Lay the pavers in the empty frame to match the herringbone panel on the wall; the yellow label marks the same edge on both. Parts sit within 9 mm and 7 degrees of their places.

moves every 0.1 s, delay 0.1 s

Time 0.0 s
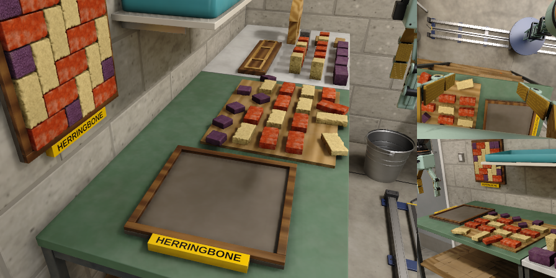C531 R616587450500600500468500405176e642410381

hold
R494499502
R485498505
R474498509
R466497511
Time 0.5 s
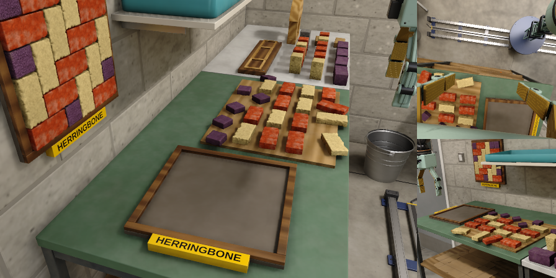C531 R613587451500600500468500405176e640411382

R459496514
R453495516
R451495517
R450496517
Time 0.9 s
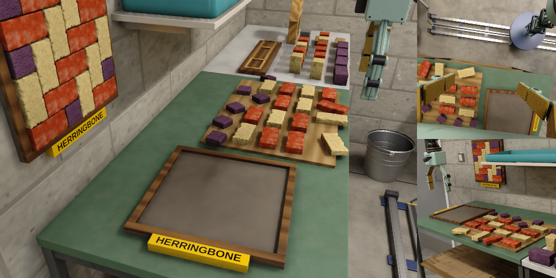C531 R595585457501600499468500405176e632414384

R450496517
R450495517
R450495517
R450495517
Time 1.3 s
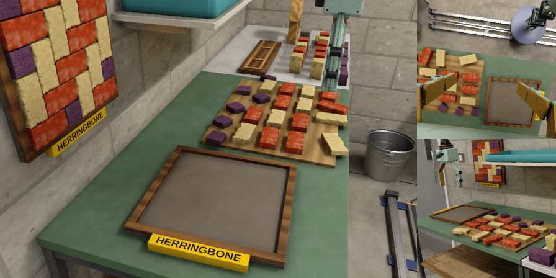C531 R575583464502600499468500405176e621421387

R454496516
R460497514
R470497511
R479499508
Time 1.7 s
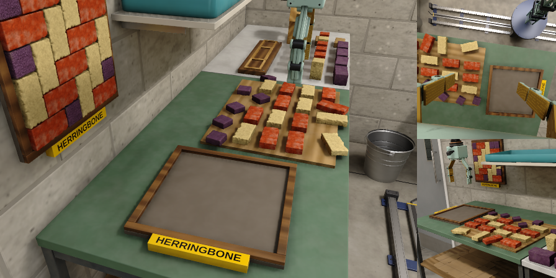C531 R557581470502600499468500405176e610428391

R488499505
R494499502
hold
R500500500
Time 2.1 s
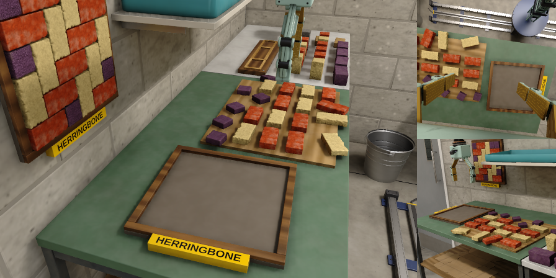C531 R552581472501600500468500405176e607430392

hold
hold
hold
B500498500
B500492500
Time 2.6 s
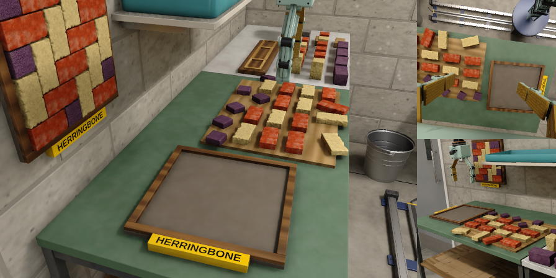C531 R552581472500600500468500405176e608430392

B500483500
B500473500
B500464500
B500457500
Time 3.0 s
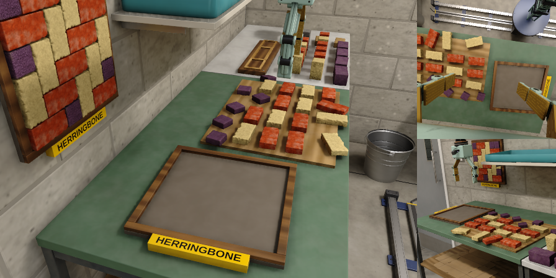C531 R554581479500600500468500405176e610430397

B500450500
B500444500
B500439500
B500435500
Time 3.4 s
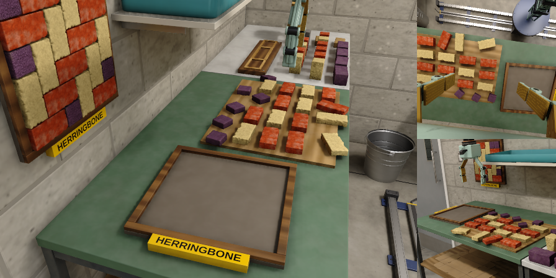C531 R561581499500600500468500405176e616430416

B500432500
B500430500
B500430500
B500431500
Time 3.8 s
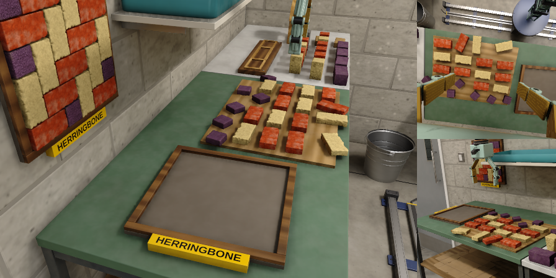C531 R570581526500600500468500405176e625430442

B500433500
B500435500
B500439500
B500445500
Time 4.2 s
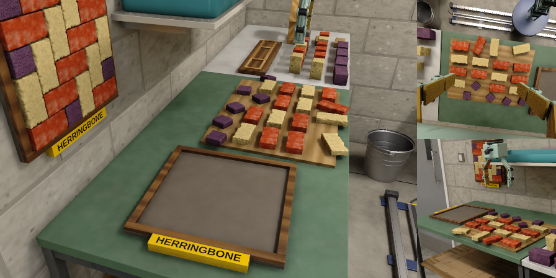C531 R579581552500600500468500405176e634430468

B500451500
B500458500
B500466500
B500475500
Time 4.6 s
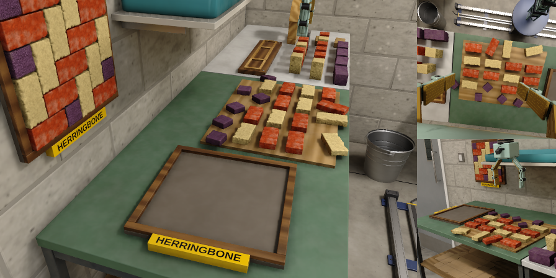C531 R585581570500600500468500405176e641430488

B500483500
hold
hold
hold
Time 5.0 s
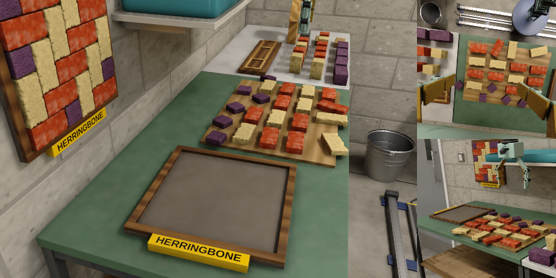C531 R587581576500600499468499405176e643430496

hold
hold
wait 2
R500503500
R500507500e500507500
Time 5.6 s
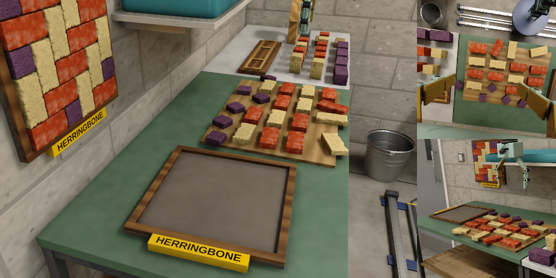C531 R587581576500600500468500405176e643430495

R500514500e500514500
R500520500e500520500
R500525500e499522501
R500526500e499523502
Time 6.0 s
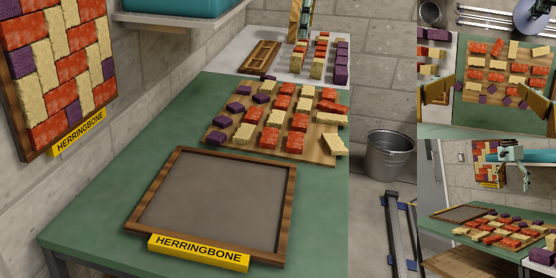C531 R587586576500600500468500405176e643435496

R500524500e500522501
R500521500e500521500
R500519500e501520499
R500520500e500521499
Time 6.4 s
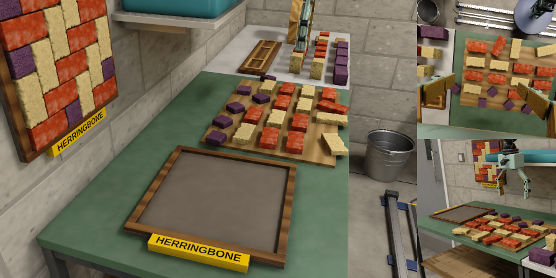C531 R587596576500600500468500405176e642444496

R500521500e500522500
R500523500e500522500
R500521500e500521500
R500520500e500521500
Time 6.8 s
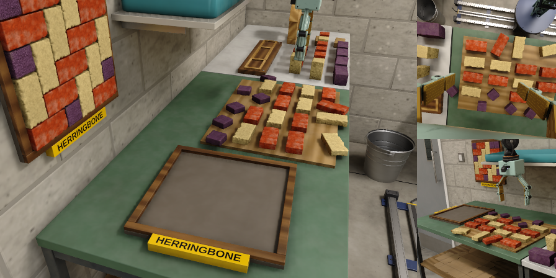C531 R587605576500600500468500405176e642453496

R500521500e500521500
R500522500e500521500
R500521500e500521500
R500520500e500521499
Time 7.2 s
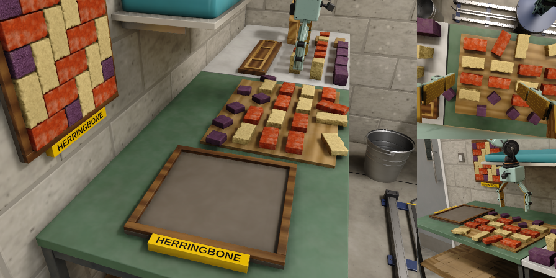C531 R587614576500600500468500405176e642462496

R500521500e500522499
R500520500e501521499
R500516500e502519498
R500508500e501512498
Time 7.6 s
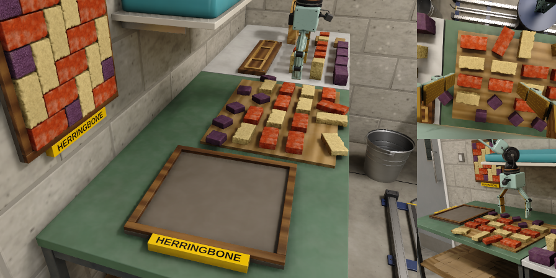C531 R587622576500600500468500405176e643471496

hold
hold
R500501500
hold
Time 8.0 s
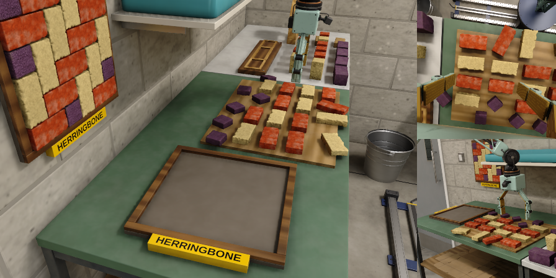C531 R587624576500600500468500405176e643473495

hold
R497500508499503500460
R494500518499506501460
R491502529498510502460
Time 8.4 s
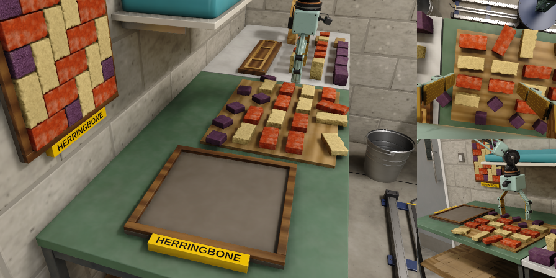C531 R587624577500600500467500406176e643474496

R490501535498513502460
R488501542498515503460
R486501545498516503460
R485501547499517504460
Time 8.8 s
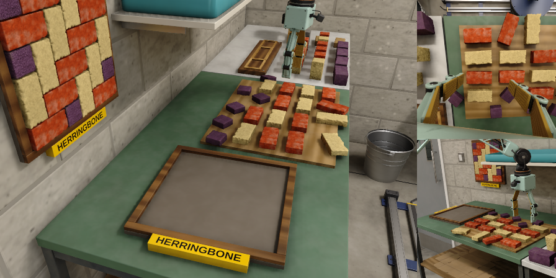C531 R583624590498600496451496413134e641484506

R485502547499517504460
R485501547499517504460
R485503548500517504473
R485510547500517505500
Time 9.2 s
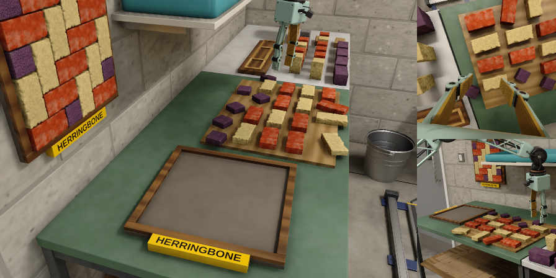C531 R577624609493600494432491427079e639500519

R486517544501516505500
R488525536501513504500
R492528525501509503500
R496524514502505503500
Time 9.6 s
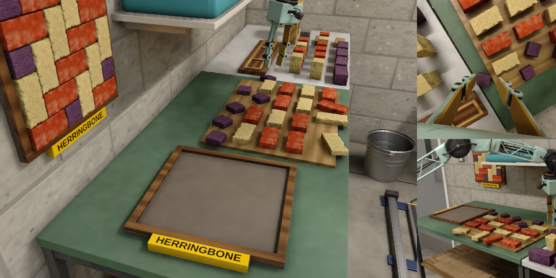C531 R571630626488599494418486444066e637519530

R498518507
R499509502
R499505501
hold
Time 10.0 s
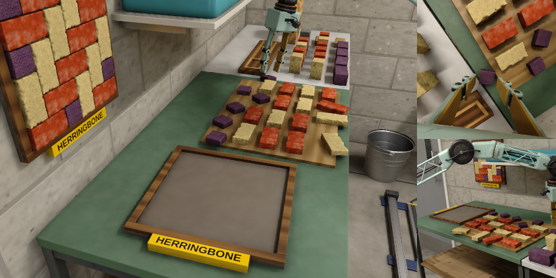C531 R570637630485599495416485448066e637525533

hold
hold
R499501498500501500500
R498503497500501501500
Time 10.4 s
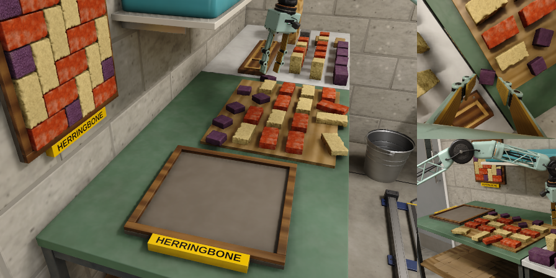C531 R570638630485599496416485448066e637524533

R498506497
R499509499
R499511500
R500511500
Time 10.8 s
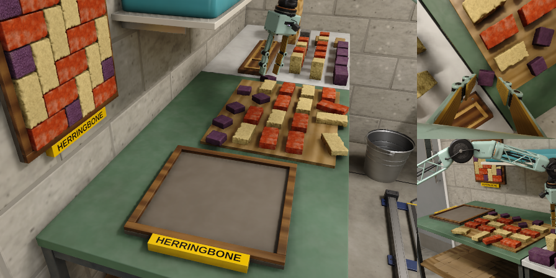C531 R569640629484599496416484448066e637524533

R500507500
hold
hold
R500500500500501500474
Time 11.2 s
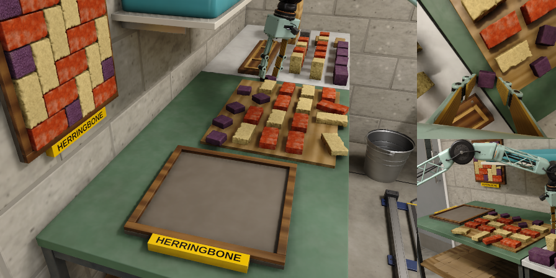C531 R569643629484599496416484448066e636525533

hold
hold
hold
hold
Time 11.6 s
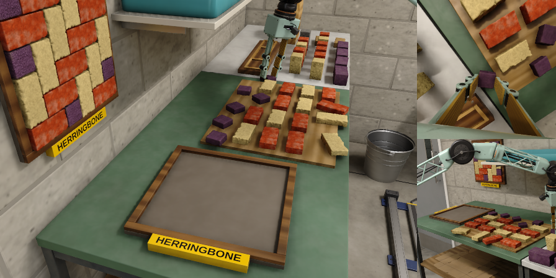C531 R569643629484599496415484449051e636525533

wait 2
R500499500
R500496500
R500488500
R500479499
R500470494
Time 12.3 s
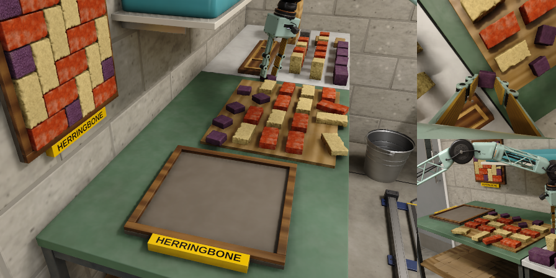C531 R569641629484599496415484449051e637524533

R499465485501502499500
R497469468501504499500
R494479453501506499500
R493490444501507499500
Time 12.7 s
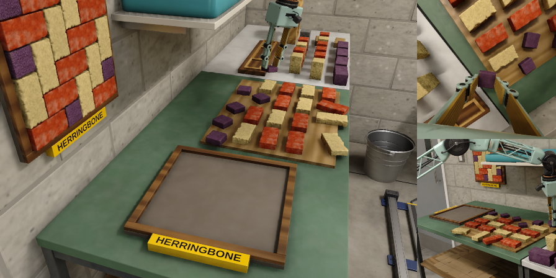C531 R568629623484599498414485451051e638511526

R493495442501508498500
R494498442500508498500
R493499442499507498500
R493499443499507498500
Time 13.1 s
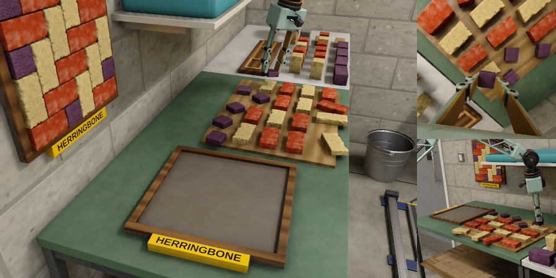C531 R566627600484599504409487461051e637490509

R493499443499507498500
R493499443500507498500
R493499443500507498500
R493500443499508498500
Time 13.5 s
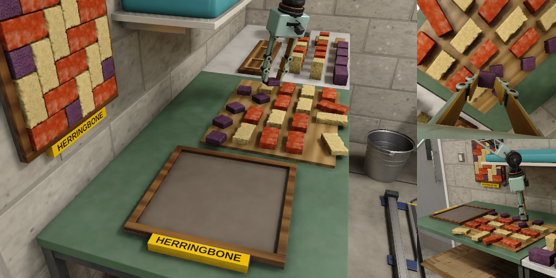C531 R563626576486599507405489471051e635477494

R494500443499508498500
R493499442499507498500
R493499442500507498500
R493500443500508498500
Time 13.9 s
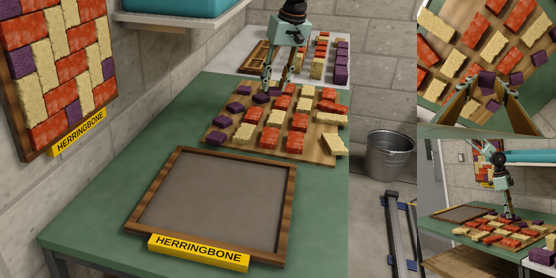C531 R560626553489599510402491481051e633468479

R493500443499508498500
R494499443499507498500
R493499443499507498500
R493499443499508498500
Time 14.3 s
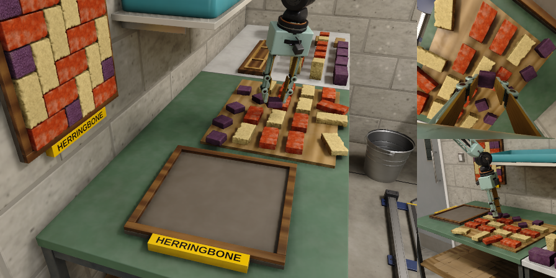C531 R558626529492599513401493492051e631461464

R493501443499508498500
R494500443499507498500
R494500443500507498500
R493500443500507498500
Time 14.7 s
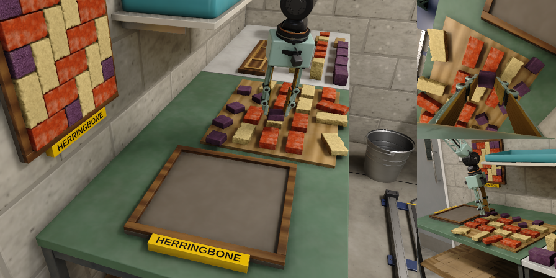C531 R555626506496599515400495503051e628457451

R493500442499508498500
R493499442499508498500
R493500443499508498500
R493502443499507498500
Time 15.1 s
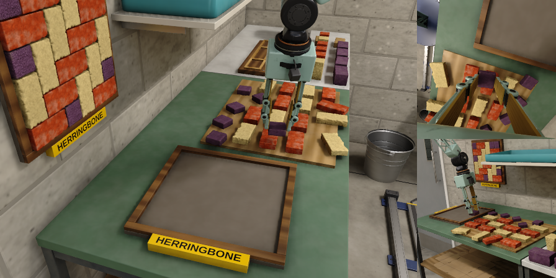C531 R553626482500598517401497515051e625455437

R493505444498507499500
R494511451498506499500
R495515461498505499500
R497517476498503499500
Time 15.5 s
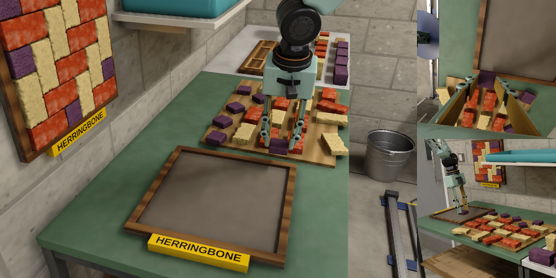C531 R550628460503598518403499524051e620455425

R498514487498502500500
R499510495
hold
hold
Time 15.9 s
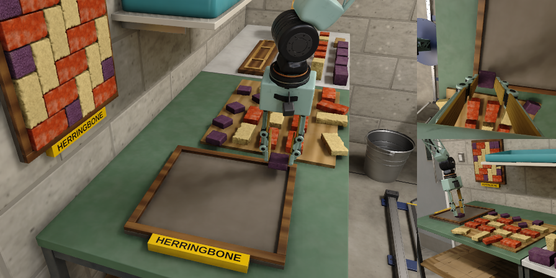C531 R549634453505598517404500528051e616457422

R500500501
hold
hold
R500502500
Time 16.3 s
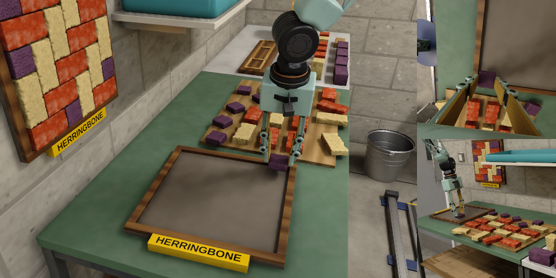C531 R549634453504599516404500528051e616458423

R501506500501500499500
R501512500
R500516500
R502513501
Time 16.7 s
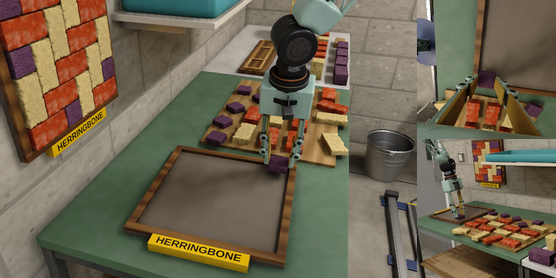C531 R549637453505598517404501528051e613459423

R503508502
R503504502
R502503501
R501502500500500500500
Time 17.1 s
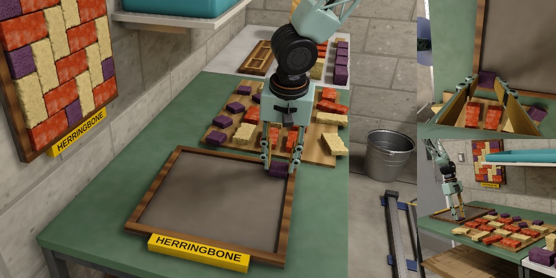C531 R550641453505598517404500528051e611461424

hold
hold
R500501501500500499510
R500501501500500499509
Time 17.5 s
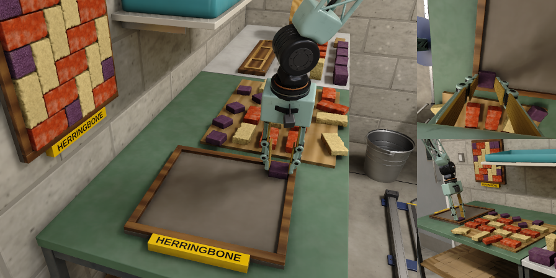C531 R550641453504598517404500527051e611461424

hold
R500501500
R500498499
R500490500
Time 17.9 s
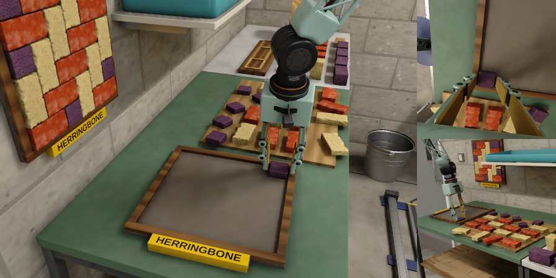C531 R550642453505598517404500527060e611461424

R500479503500500500506
R501471513499498500500
R501468525499495500500
R501474539499492500500
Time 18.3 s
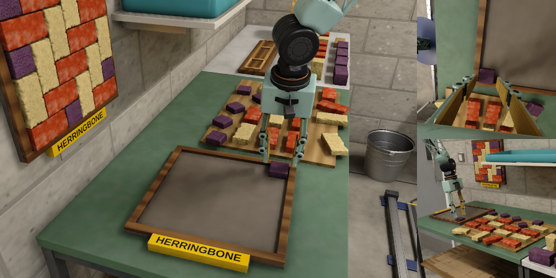C531 R550634455505598517404500526066e616458424

R501482549499490500500
R501492556499489500500
R501497558499489500500
R502500558500489500500
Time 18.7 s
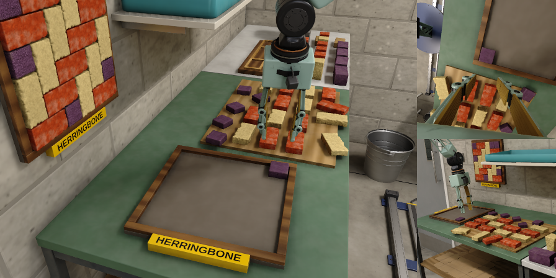C531 R551626474502599515401500513066e623455434

R502501558500489500500
R502500558500488501500
R501500558500488501500
R501500558501489500500
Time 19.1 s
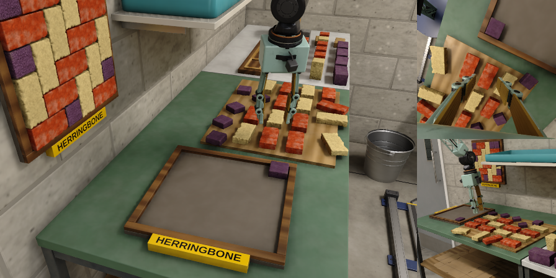C531 R551626497500599512400501497066e624458447

R501500558501489500500
R502501557501489500500
R502501557501489500500
R501501557501489500500
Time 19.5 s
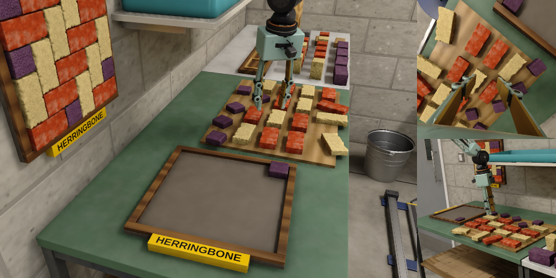C531 R552626521498600510402500481066e625463461

R501501558500488500500
R501500558500488500500
R501501558500489500500
R502504557501489500500
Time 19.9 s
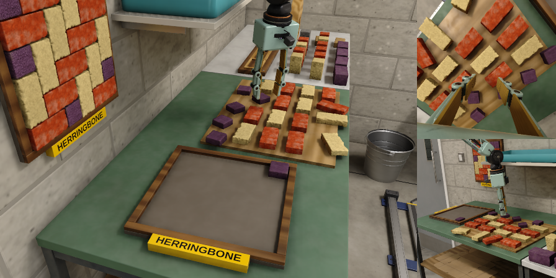C531 R552626544498600507407500464066e625471476

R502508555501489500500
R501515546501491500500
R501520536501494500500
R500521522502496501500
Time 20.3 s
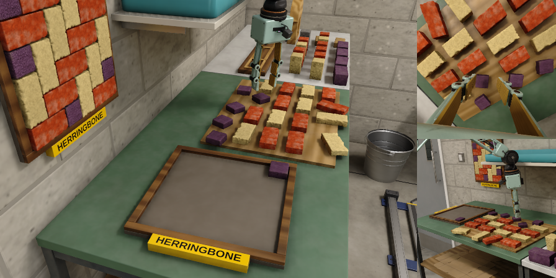C531 R553629566497600505413500451066e624481490

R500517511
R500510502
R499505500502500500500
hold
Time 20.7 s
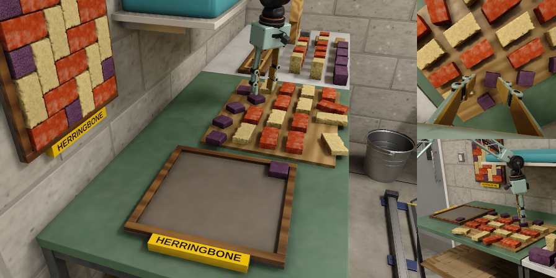C531 R553636573497600505415500447066e623487495

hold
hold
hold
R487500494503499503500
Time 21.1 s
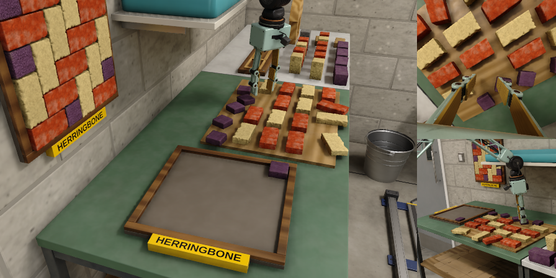C531 R553636573497600506415501447066e623487495

R474500489507499505500
R467499484510498506500
R469500486509498506500
R481499491506499504500
